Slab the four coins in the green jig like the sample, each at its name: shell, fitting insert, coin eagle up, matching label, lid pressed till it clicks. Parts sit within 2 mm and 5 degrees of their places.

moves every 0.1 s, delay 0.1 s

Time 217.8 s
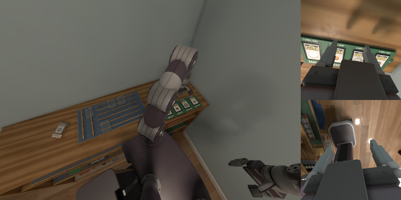C557 R604639240499600500552500414094e562535211 L554668370501600500592499540067e530556332 E559556

L444495498
L444496498
L443497498
L443498498
L444498498
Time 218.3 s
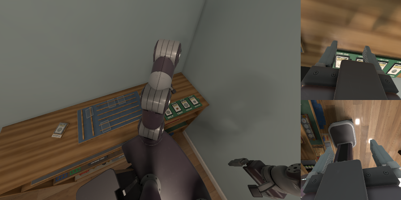C557 R604639240499600500552500414094e563535212 L525666369501600500592499540067e514551332 E559556

L444499498
L443499498
L444500498
L444500499
L444501499500499501500
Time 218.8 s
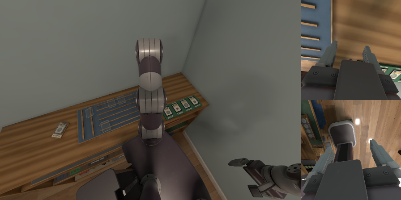C557 R604639240499600500552500414094e563535212 L496666369501600500592499540067e499551331 E559556

L444502498
L444502498
L443503498
L444504498
L445506498
